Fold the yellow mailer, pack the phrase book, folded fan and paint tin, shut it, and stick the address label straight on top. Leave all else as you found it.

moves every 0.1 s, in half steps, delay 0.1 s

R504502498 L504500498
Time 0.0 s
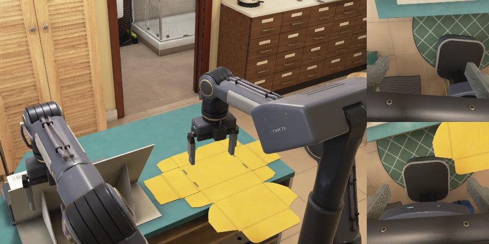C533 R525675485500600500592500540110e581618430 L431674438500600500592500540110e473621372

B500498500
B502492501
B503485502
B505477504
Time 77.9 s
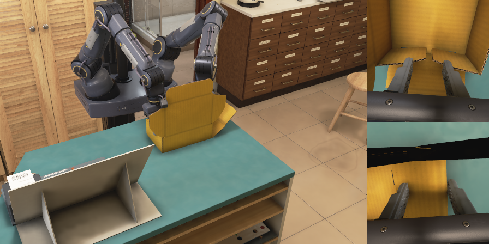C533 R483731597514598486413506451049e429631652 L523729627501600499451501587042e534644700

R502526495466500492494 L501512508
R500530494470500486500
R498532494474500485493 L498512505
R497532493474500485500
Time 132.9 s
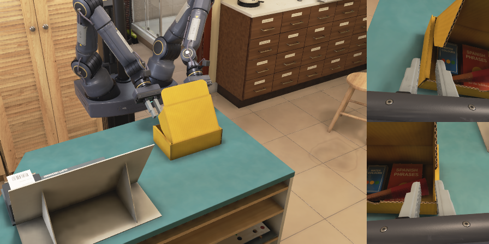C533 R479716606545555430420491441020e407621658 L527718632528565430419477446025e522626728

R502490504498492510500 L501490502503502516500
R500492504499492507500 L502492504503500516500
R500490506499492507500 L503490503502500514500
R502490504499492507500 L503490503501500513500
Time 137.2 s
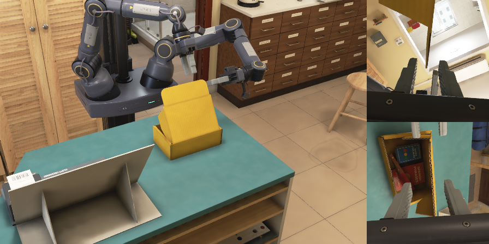C533 R510679623526586456543448426046e417623661 L527688623413500450542446427024e559671727

L465498484497500499478
L481498491
hold
L496498502
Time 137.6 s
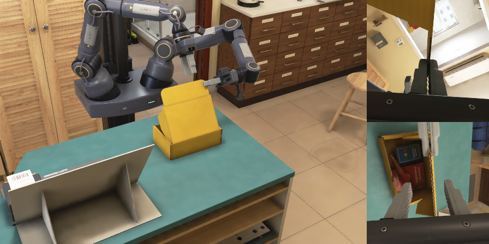C533 R510679623526586456543449426046e417623661 L522688620413500450541444428002e559671724

hold
L493502505494500496500
L491506510486500493500
L487516521471500484500
L481526527453500472500e514534529
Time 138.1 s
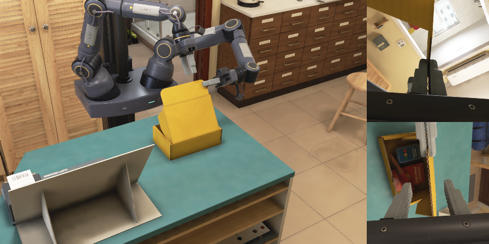C533 R510679623526586456543449426046e417623661 L521689621413500450539437433002e560672727

L480538530434502463500
R498502501 L484544529420502456500
R501522497 L486542519414500450500
R502542495497500499500 L491542510406500447500
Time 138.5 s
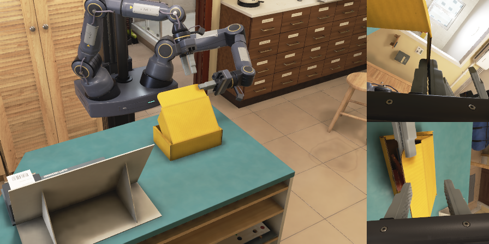C533 R510679622526586456543448426046e418622660 L518698627413500450515405474002e563684734

R501562493495500498500 L497542499405500445500
R503572492495500498500 L503540492408500448500e507586495
R507568491497500497500e512508497 L505532487414500452500e502582488
R509556485496500495500e522512491 L506526484426500458500e498568486
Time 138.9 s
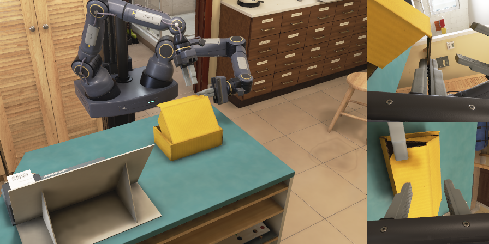C533 R512694621527584453542446427046e421624660 L518707627413500451477412541002e565702733

R508546483495500498500 L505518487443500468500
R506536484497500499500 L502510490463500479500
R505526487 L500502496480500489500
R503520488497500499500 L496498502496500500514
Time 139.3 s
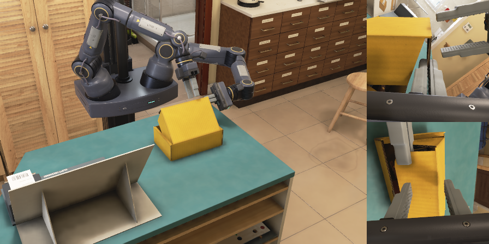C533 R514703617528582451541443429046e425627658 L519711624413500451460440569002e564709731

R501510493 L495494504506500504500
L494492507509500505500
L495492509509500505500
L499490513507500506500
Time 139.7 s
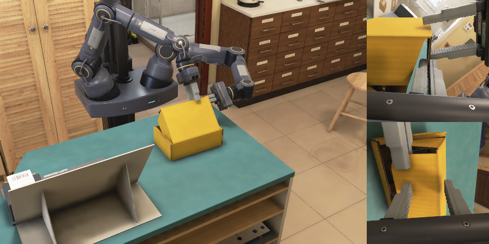C533 R515706616528582450541443429046e426627658 L519710625413500451462436566009e564707732

L516494517
L532498519504500500500
L549502512519498503500
L559508501533494506500
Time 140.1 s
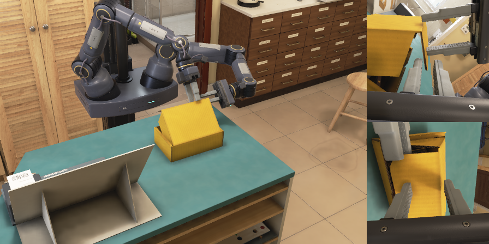C533 R515705616528582450541443429046e426627658 L524709628413501450463431563016e564704735

L555510487542492506500
L543512478548492506500
L539514475551492507500
L539512475551492507500
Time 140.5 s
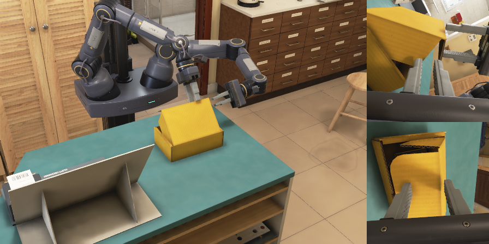C533 R515705616528582450541443429046e426627658 L535712626416512448464415538016e564696732

L538512473550492505500
L539514468549492503500
L538522456549490497500
L534526442545492489500
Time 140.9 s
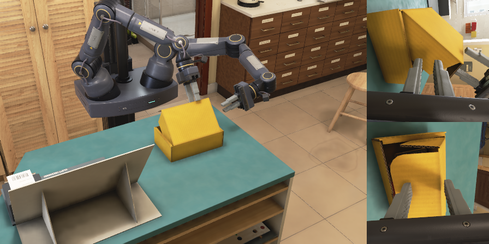C533 R515705616528582450541443429046e426627658 L545715619418528451467406501016e562688720

L523530427534494479500
L512536417524496470500
L499538416520500465500
L481538419520500465500
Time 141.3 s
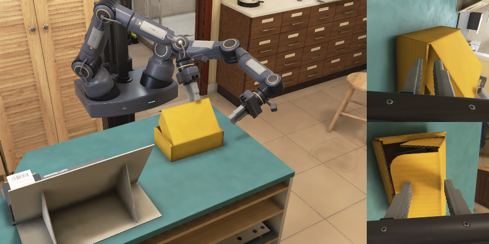C533 R515705616528582450541443429046e426627658 L551723602428555459452417472016e550686689

L452534433516500467500
L431532451514500470500
L431532475511500476500e490470498
L440528491508500483500e500480506
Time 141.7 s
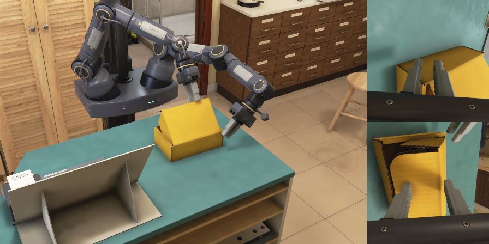C533 R515705616528582450541443429046e426627658 L541731589442575467435434463016e542682680

L465514500503500492500e502488504
L487504501
hold
hold
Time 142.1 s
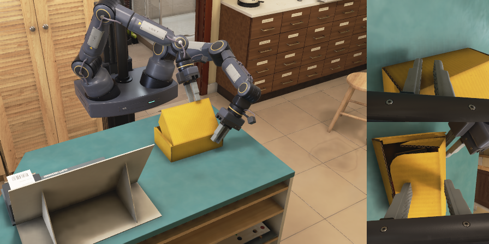C533 R515705616528582450541443429046e426627658 L535734588447579469432438461016e542680681

L494500500500502500500
R499502498 L491500499500504500500
R501514493499502498500 L493498503
R503526488499504498500 L494498507
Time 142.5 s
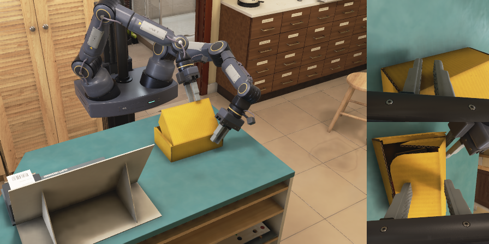C533 R515705616528582450541443429046e427627658 L534734588446579470431438462016e542681680

R504526490497504499500
R502518495495502498500
R501514497
R499514498497500497500
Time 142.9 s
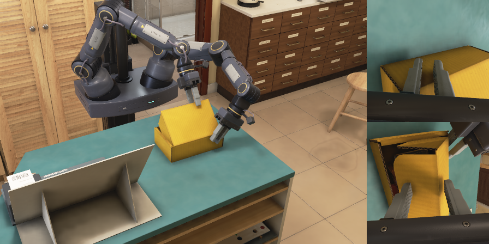C533 R516711614528581448539441429046e430629658 L534734588446579470431438462016e542680681

R497518499497500497500
R496522502494500496500
R496526502492500497500
R497526503494500496500
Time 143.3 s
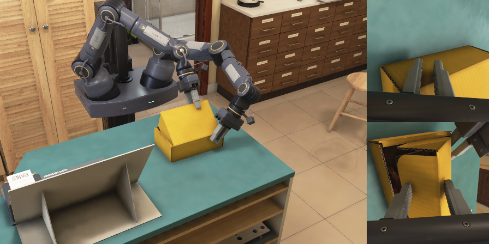C533 R515715614530578446538438431047e432629660 L534734588446579470431438462016e542680681

R497524503494500496500
R494520502
R494518502
R496516502503500501500
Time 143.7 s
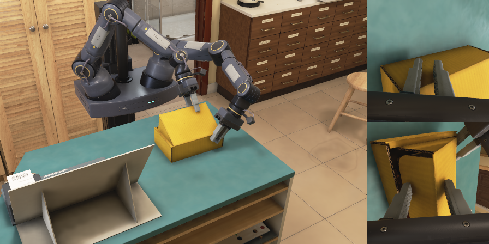C533 R515719615531576443537435433047e434629663 L534734588446579470431438462016e542680681

R495514504505500502500
R495510504509500505500
R493508505521500513500
R492506508535502520500
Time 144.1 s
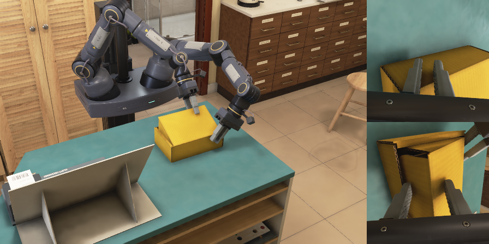C533 R515721616530579446538438431047e434630661 L534734588446579470431438462016e542680681

R491508510542502523500
R490510513548500525500
R490514513547498524500
R492518512539498520500
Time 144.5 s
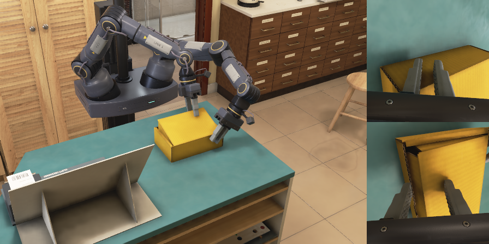C533 R513723618515595471545467417046e434636648 L534734589446579470431438462016e542680681

R493520509528500514500
R496520506517500508500
R497516503508500503500
R497512503
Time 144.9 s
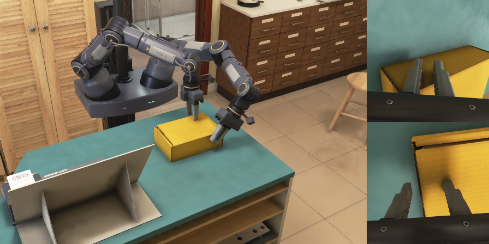C533 R513727619504600492548491412046e437643641 L534734589446579470431438462016e543680681

hold
hold
hold
R485470491501500502510 L501486497
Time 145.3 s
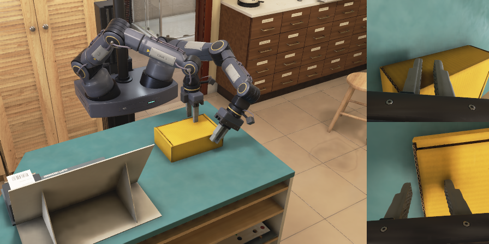C533 R512729620504600493548492412046e438644640 L534734589446579470431438462016e543680681

R471442478500500500509 L506472493501498497503
R445440458 L512462502502498490500
R419456441497498497503 L520458511503496481508
R405472434495498498500 L521456519505494476500
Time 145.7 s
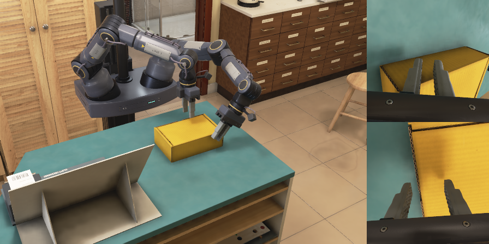C533 R506720615504600493548492412047e431640639 L536730588448580470430441461016e541678680

R400484434495500498494 L521462524506496474504
R399492432495500498500 L517468525504496474500
R402492433494500496494 L509474522504496474500
R399492432494500496500 L504478520504496472500
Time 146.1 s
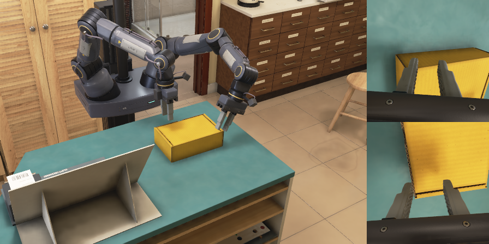C533 R485716600506599489548488413043e413633637 L540721592465589472421456457028e540666685

R399492432495500498493 L496484517504498472500
R402492433495500498500 L492490517504498474500
R403492435492498497496 L489492515504498474503
R405492434483500490500 L484494513504498472500
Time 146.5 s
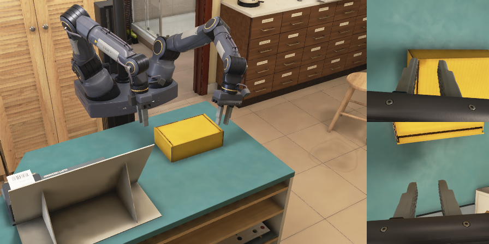C533 R463714585509599485548483414030e398630637 L540718596485595474415474454028e536656689

R411494433472500486500 L481494512504498472500
R425498441461500480500 L481496512504498472500e473474498
R440498450454500474500 L485496511504498474500e475478498
R452498458452500473500 L491496508502498484500e483488496
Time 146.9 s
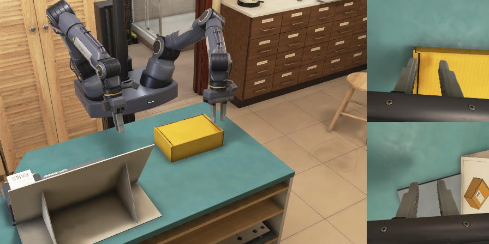C533 R443714569522590462544456422026e381626645 L536717599508597477412496452031e529647690

R457498464452500475500
R460498471460500478500
R465498478471500482500
R465498478476498484500
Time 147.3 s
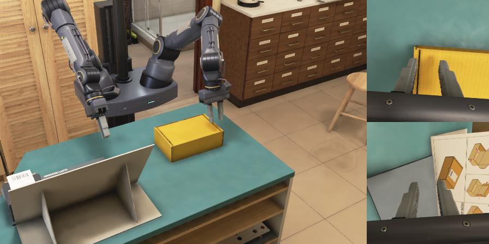C533 R434713562534571438535429438026e379624649 L536717599513597477413500451031e528646690

R455496476477498486500
R424500465475500487500
R407502459477500488500
R401506461483498490500
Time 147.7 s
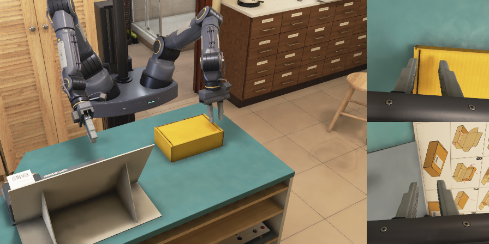C533 R422714555542554427527416453026e383624649 L536717599513597477413500451031e528646690

R399506460485498491500
R399506460485498491500
R401504461485498491500
R401504461485498491500
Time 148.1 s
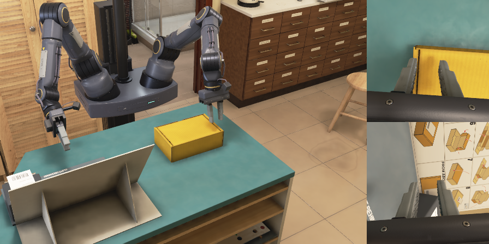C533 R398716545547540422520408465026e377631638 L536717599513597477413500451031e528646690

R401504461485500491500
R401504461486500493500
R399504462486498493500
R399504462485498491500
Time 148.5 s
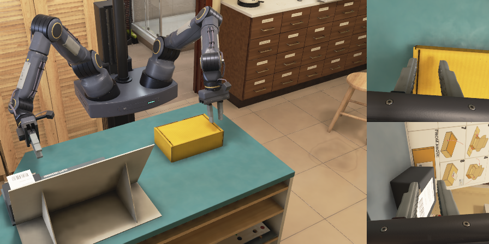C533 R378717537550530419516405474026e372639630 L536717599513597477413500451031e528646690

R415504469486500493500
R459502485492500497500
R491498499
hold
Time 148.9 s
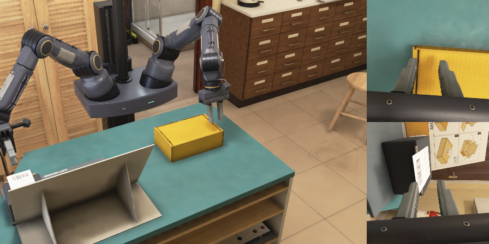C533 R361718531552521417511402482026e365650623 L535717599513597478413500451031e528646690

hold
hold
hold
R503496503 L502500504
hold
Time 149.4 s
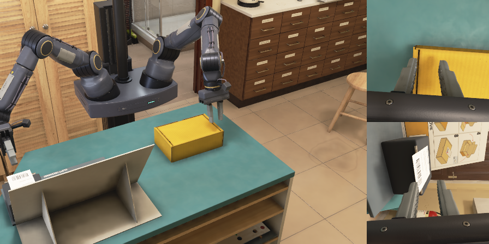C533 R361718531552521417511402482026e365650623 L536717599513597478413500451031e528646690

R503496503 L502500504
hold
hold
R506512493491500495500
R510526483485500489500
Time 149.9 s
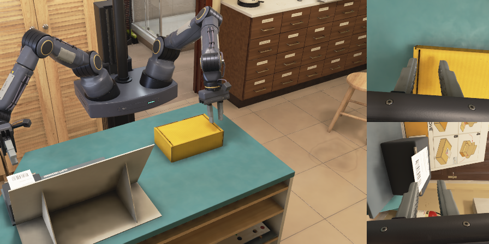C533 R362718531552520417511402483026e365651622 L536717599513597478413500451031e528646690

R510532478484500487500
R511526480485500489500
R514514481489500494500
R514504481495500498500
